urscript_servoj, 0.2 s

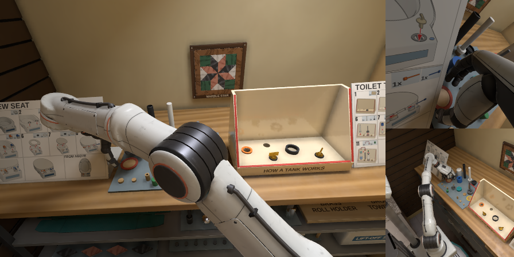R joints -56 44 53 -73 113 68, 551 481 52, 0 -1 -100, 66 -75 0, 71, tips 21 21 177, 34 113 178, 9 113 178, -14 56 93, -30 55 84. Torso joints 357. Base. Camera -14 215 531, 84 1 -54, -2 -100 -5
servoj([-0.9718, 0.7668, 0.9295, -1.2752, 1.9802, 1.1872])
rq_move(122)
set_thumb([0.021, 0.021, 0.177])
set_index([0.034, 0.113, 0.178])
set_middle([0.009, 0.113, 0.178])
set_ring([-0.014, 0.056, 0.093])
set_little([-0.030, 0.055, 0.084])
set_torso([0.357])
set_base([0.000, 0.000, 0.0000])

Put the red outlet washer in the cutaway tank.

servoj([-0.9711, 0.7621, 0.9380, -1.2647, 1.9624, 1.2011])
